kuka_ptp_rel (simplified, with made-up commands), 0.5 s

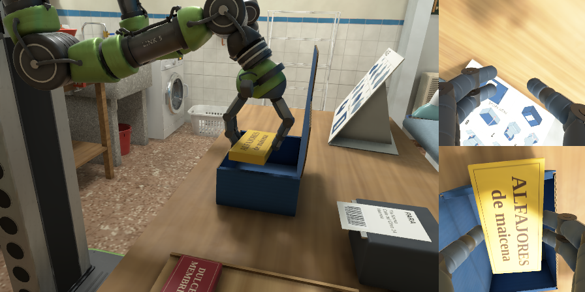R joints -10 12 99 -10 -73 -165, 596 -150 988, 0 0 -100, -100 9 0, 60, tips 0 -38 145, 12 39 147, -12 39 146. L joints 5 8 110 -34 -105 -71, 563 312 1024, 46 -3 -89, -41 88 -24, 34, tips 0 26 146, 12 -25 147, -12 -25 146. Torso joints 740. Base. Camera 666 -734 1206, -22 90 -37, 97 25 3

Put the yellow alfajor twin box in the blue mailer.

R: PTP_REL {A1 -4.70, A2 0.88, A3 -17.10, A4 -2.93, A5 15.66, A6 5.92}
R: GRIP(45.3)
